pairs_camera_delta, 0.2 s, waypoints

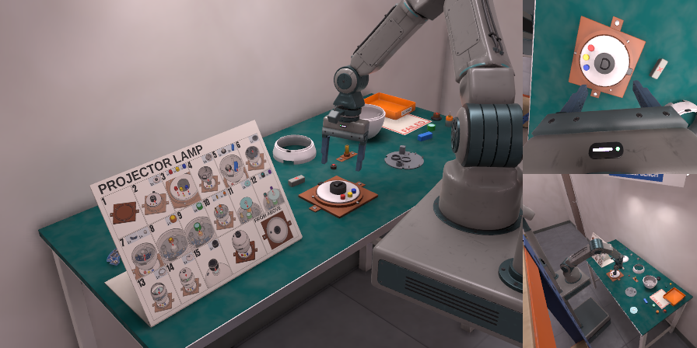R 213 -31 1506, -6 93 37, -90 -21 39, 84. Base. Camera 790, -5 -88 -48

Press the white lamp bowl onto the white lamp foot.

position x=-1 y=+0 z=+0 rotation rx=-0.1 ry=+0.6 rz=+0.1 | base forward=+50 left=-1 turn_left=-2.8
